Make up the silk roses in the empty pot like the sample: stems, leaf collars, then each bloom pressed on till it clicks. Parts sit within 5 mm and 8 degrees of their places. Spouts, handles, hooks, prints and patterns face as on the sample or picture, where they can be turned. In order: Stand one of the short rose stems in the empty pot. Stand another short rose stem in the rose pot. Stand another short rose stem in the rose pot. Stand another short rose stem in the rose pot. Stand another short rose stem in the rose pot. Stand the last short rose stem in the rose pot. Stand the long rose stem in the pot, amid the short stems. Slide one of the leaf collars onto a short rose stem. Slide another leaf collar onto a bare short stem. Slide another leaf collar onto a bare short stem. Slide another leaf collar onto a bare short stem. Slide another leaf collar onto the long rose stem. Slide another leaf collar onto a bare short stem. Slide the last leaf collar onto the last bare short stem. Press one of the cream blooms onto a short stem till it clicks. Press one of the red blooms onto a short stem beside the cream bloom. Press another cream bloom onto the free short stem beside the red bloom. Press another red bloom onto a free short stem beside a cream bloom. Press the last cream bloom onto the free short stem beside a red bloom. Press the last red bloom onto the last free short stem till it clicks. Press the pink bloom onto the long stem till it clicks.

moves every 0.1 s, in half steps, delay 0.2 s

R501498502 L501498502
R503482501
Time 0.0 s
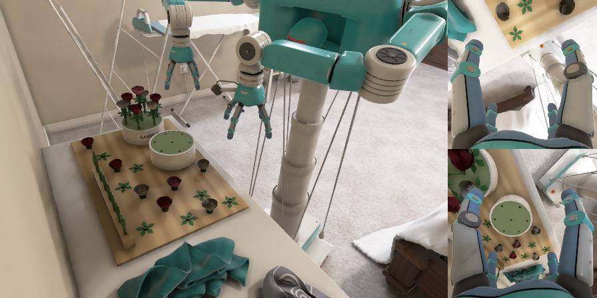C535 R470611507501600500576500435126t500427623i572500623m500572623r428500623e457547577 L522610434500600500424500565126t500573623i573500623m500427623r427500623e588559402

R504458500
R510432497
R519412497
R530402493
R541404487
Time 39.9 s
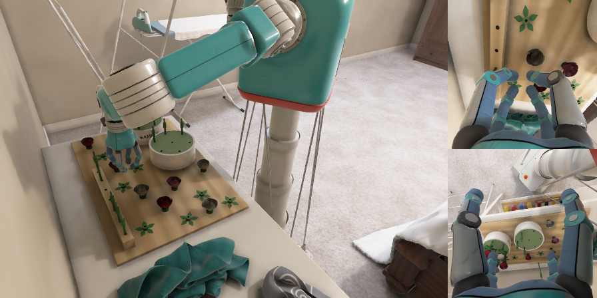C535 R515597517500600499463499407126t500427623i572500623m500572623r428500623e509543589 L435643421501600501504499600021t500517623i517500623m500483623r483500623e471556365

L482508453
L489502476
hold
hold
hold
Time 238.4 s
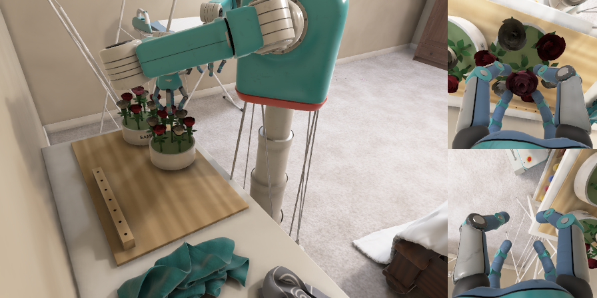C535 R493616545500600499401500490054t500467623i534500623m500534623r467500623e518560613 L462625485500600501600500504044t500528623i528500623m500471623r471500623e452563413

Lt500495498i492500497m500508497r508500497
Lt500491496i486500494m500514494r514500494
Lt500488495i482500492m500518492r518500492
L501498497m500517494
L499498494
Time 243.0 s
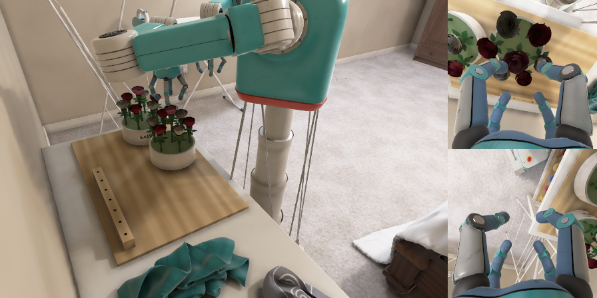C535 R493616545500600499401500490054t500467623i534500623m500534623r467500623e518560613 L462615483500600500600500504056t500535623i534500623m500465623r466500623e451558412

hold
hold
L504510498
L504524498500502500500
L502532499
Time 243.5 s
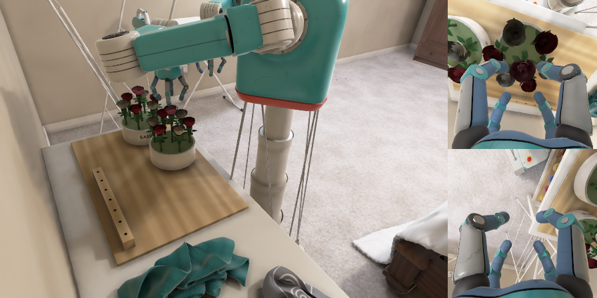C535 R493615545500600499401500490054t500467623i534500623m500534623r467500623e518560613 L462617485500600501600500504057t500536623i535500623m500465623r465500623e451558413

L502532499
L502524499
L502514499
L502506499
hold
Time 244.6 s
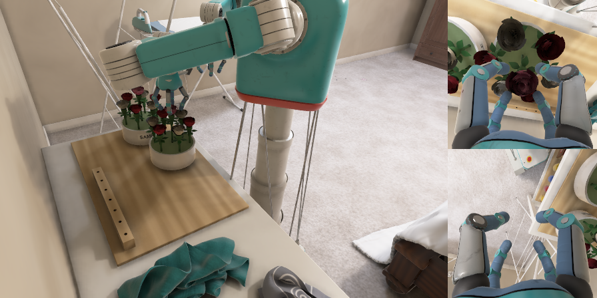C535 R493616545500600499401500490054t500467623i534500623m500534623r467500623e518560613 L462625485500600501600500503050t500532623i532500623m500468623r468500623e452563413

Lt500496500i496500500m500504500r504500500
Lt500496500i496500500m500504500r504500500
Lt500496500i496500500m500504500r504500500
Lt500499500i499500500m500501500r501500500
Lt500495498i493500497m500507497r508500497
Lt500491496i487500495m500514495r514500495
Lt500489495i484500493m500517493r517500493
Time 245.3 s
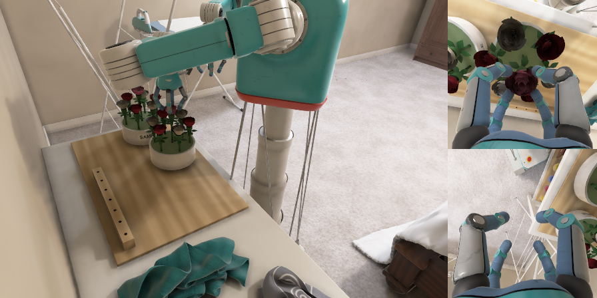C535 R493616545500600499401500490054t500467623i534500623m500534623r467500623e518560613 L462625485500600501600500503041t500527623i527500623m500472623r473500623e452563413

Li485500494m500515494
L500498496502500499500r515500494
L496498493504500498500
L496498493503500496500
L497498495503500496500
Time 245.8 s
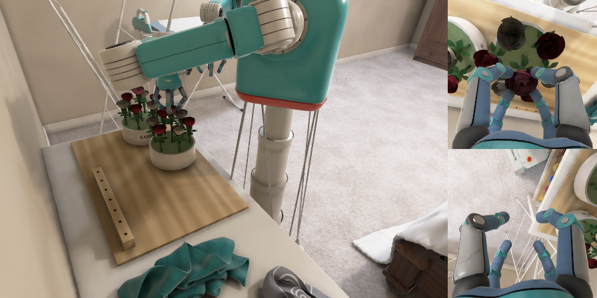C535 R493616545500600499401500490054t500467623i534500623m500534623r467500623e518560613 L462625484501600502600499503038t500525622i526500622m500474622r474500622e452563411

hold
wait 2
Lt500495499i492500498m500508498r508500498
L502496499t500500501i499500500m500501500r501500500
L502488499t500501500i501500500m500499500r499500500
L500482500t500502500i503500500m500497500r497500500
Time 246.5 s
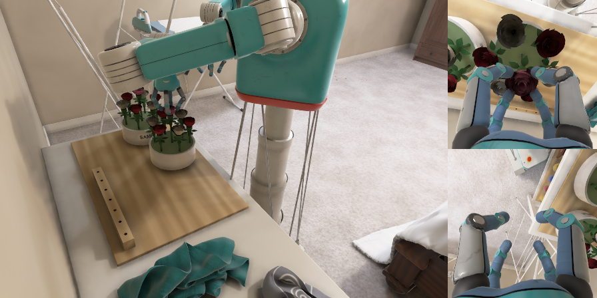C535 R493616545500600499401500490054t500467623i534500623m500534623r467500623e518560613 L461625484503600503600497503039t500526623i526500622m500473623r474500623e452563410

L500486500501498502500t500503499i504500499m500496499r496500499
Lt500507500i507500500m500493500r493500500
hold
Lt500505501i505500501
hold
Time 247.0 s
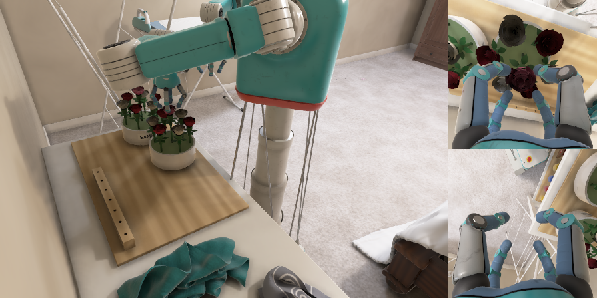C535 R493616545500600499401500490054t500467623i534500623m500534623r467500623e518560613 L461623484502600503600498504052t500533623i533500622m500467622r467500623e452562410

Lr498500500
hold
hold
L502496499
L502486499
L502474499501502497500
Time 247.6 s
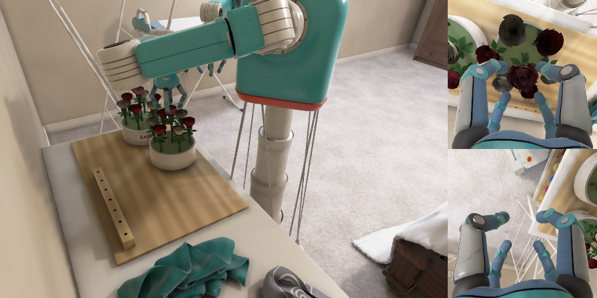C535 R493616545500600499401500490054t500467623i534500623m500534623r467500623e518560613 L461623484502600503600498504056t500535624i535500623m500465623r464500623e452562410

L503468501
L503466501500500500500
L502476499
L502490499
hold
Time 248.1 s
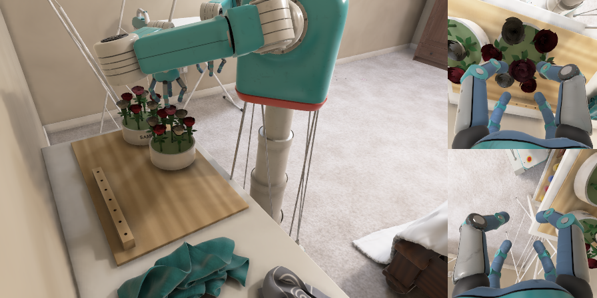C535 R493616545500600499401500490054t500467623i534500623m500534623r467500623e518560613 L461616484503600504600497503056t500535624i535500623m500465623r464500623e451558409

hold
L502480483t500508499i508500500m500491500r492500500
L501462461498500501500t500509499i509500500
L501452434496500502500
L501450413497500504500t500503500r496500500
L503458405497500504500
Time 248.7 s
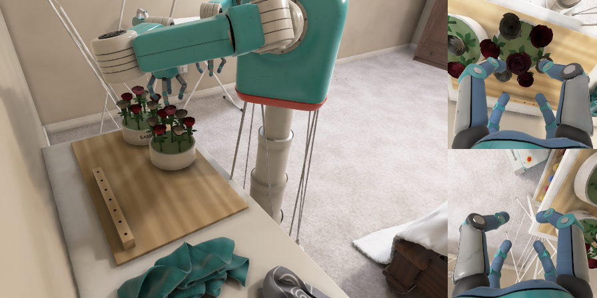C535 R493616545500600499401500490054t500467623i534500623m500534623r467500623e518560613 L461611478502600503600498503070t500542623i541500623m500459623r458500623e451553402

L502468408496500502500
L503484426
L503498451498500501500
L502502474
hold
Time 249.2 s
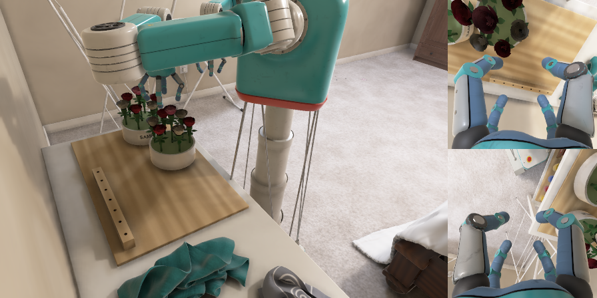C535 R493615544500600499401500490054t500467623i534500623m500534623r467500623e518560613 L461603457500600501600500503074t500544623i544500623m500457623r456500623e457546384

hold
hold
hold
hold
hold
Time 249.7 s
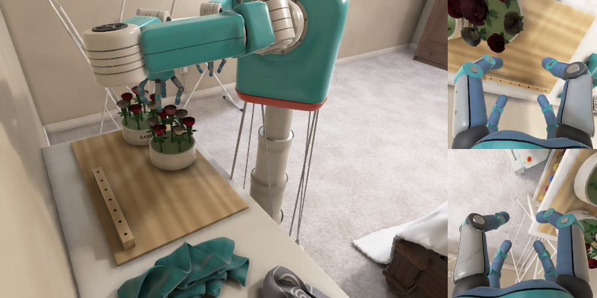C535 R493616545500600499401500490054t500467623i534500623m500534623r467500623e518560613 L461604453500600501600500503074t500544623i544500623m500457623r456500623e458546380

hold
hold
hold
hold
hold
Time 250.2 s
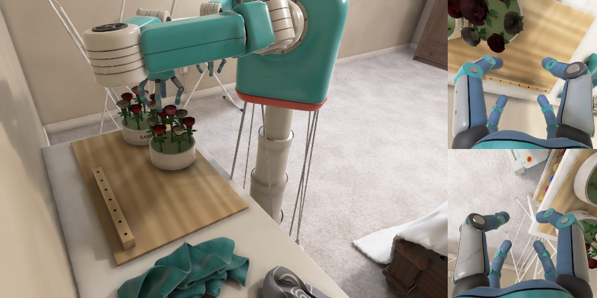C535 R493616545500600499401500490054t500467623i534500623m500534623r467500623e518560613 L461604454500600500600500503074t500544623i544500623m500457623r456500623e458546380

hold
hold
hold
hold
hold
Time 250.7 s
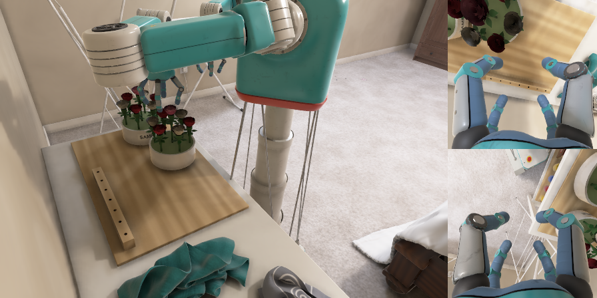C535 R493616545500600499401500490054t500467623i534500623m500534623r467500623e518560613 L461604454500600500600500503074t500544623i544500623m500457623r456500623e458546380

done
